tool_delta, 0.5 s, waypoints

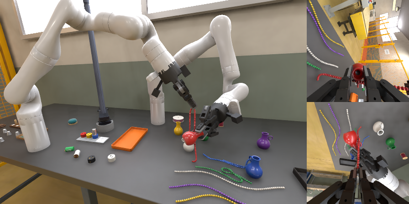R 125 144 486, 56 82 -12, 14 5 99, 4. L 164 252 469, -70 30 -65, -34 -94 -7, 24. Camera 397, -1 28 96, 100 5 0

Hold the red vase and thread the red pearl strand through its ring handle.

R506505499500500500496 L500500500500500500477
